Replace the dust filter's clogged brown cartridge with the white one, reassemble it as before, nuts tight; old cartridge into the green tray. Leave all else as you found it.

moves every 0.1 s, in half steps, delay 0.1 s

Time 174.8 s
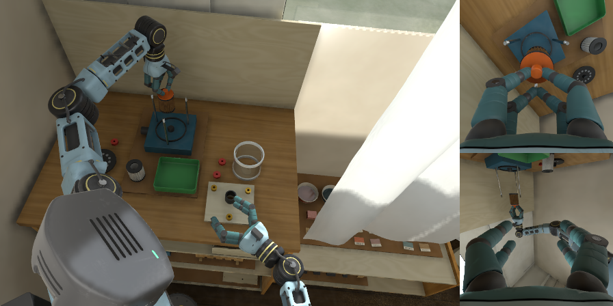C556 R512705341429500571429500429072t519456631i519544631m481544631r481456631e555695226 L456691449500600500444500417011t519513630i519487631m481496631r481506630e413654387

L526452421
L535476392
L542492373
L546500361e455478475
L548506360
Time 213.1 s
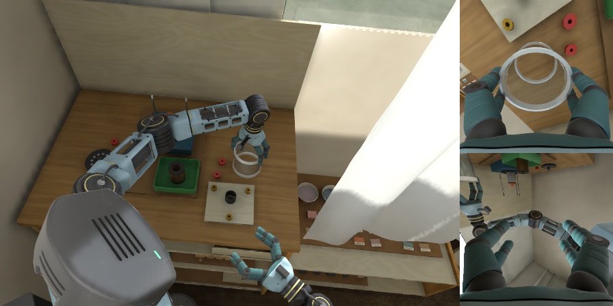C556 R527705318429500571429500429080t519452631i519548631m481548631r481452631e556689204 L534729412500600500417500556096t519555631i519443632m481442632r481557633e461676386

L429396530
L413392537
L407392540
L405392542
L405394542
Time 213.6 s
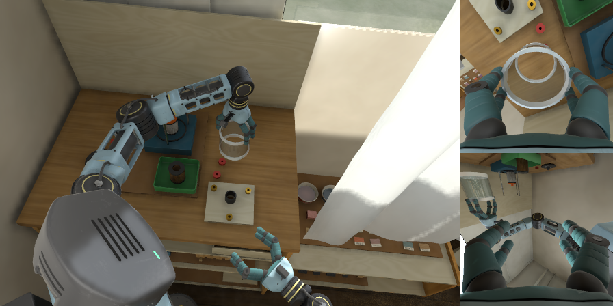C556 R526705318429500571429500429080t519452631i519548631m481548631r481452631e556690204 L520710418500600500417500556095t519555632i519444632m481443632r481557633e449669391

L405394542
L400398543
L396406545
L387422549
L381438553
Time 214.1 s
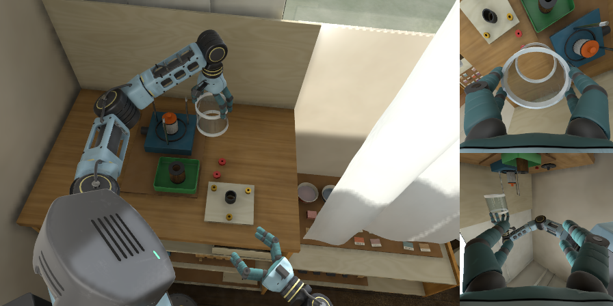C556 R527705318429500571429500429080t519452631i519548631m481548631r481452631e556690204 L498687429500600500417500556095t519555632i519444632m481443632r481557633e437661393

L372462555
L370478557
L372490555
L381494553
L403496542
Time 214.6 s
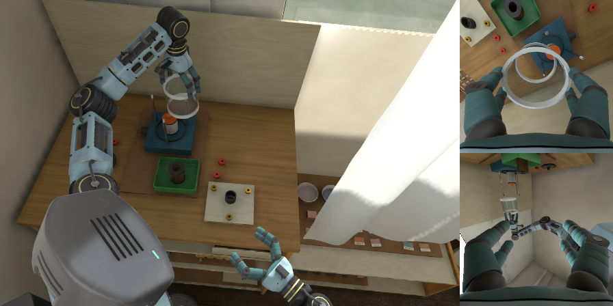C556 R526705318429500571429500429080t519452631i519548631m481548631r481452631e556690204 L471681442500600500417501556095t519555632i519444632m481443632r481557633e424656391

L427496529m501533502r501470502
L457496514
hold
L494498499
hold
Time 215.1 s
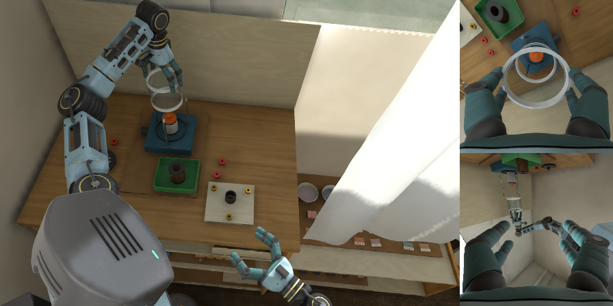C556 R526705318429500571429500429080t519452631i519548631m481548631r481452631e556690204 L459680447500600500417500556095t519555632i519444632m481443632r481557633e418654389

hold
hold
L497518493
L497542491
L497572491
L497590493
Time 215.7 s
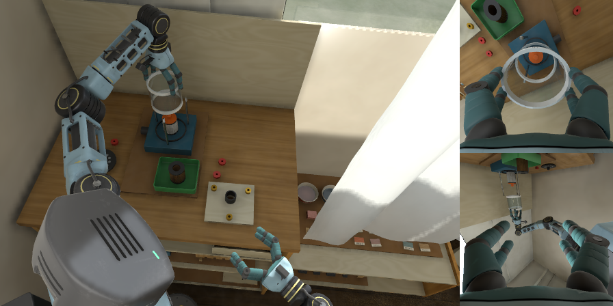C556 R526705318429500571429500429080t519452631i519548631m481548631r481452631e556690204 L459685447500600500417500556095t519555632i519444632m481443632r481557633e416655389

L497602495
L499608496
L499608496
L499604496
L499586496
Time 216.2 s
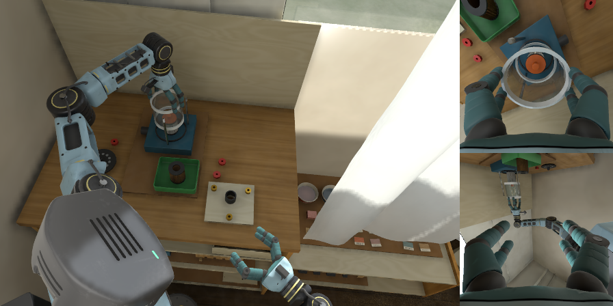C556 R526705318429500571429500429080t519452631i519548631m481548631r481452631e556690204 L459708447500600500417500556095t519555632i519444632m481443632r481557633e412655387

L499568496
L499546496
L499532496
L499518496i501531502m501533502r501470502
hold
